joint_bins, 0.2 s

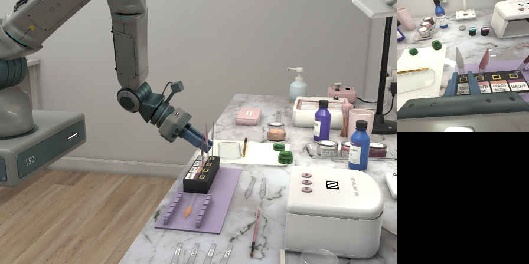R joints 5 48 34 138 -151 66 156, 536 148 71, 83 4 -56, 4 -100 -2, 20. Torso joints 482. Base. Camera 783 -959 440, -23 93 -28, 97 23 -1

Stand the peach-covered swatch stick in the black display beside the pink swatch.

135 124 138 134 137 124 121 47 128 128 128 128
